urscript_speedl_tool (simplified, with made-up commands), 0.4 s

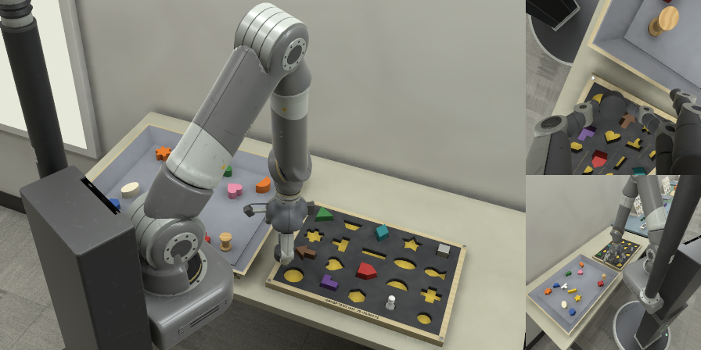R 78 1150 1114, -1 100 4, -6 -4 100, 44, tips 0 -35 176, 30 101 173, 0 32 178, -30 101 173. Base. Camera 2042, 1 64 77, 100 -2 0

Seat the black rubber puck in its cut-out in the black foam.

speedl(in_tool([-0.058, -0.061, 0.057, 0.00, 0.00, -0.12]), a=5)
rq_move(207)
set_thumb([0.000, 0.000, 0.000])
set_index([0.000, 0.000, 0.000])
set_middle([0.000, 0.000, 0.000])
set_ring([0.000, 0.000, 0.000])
set_base([0.000, 0.000, 0.000])
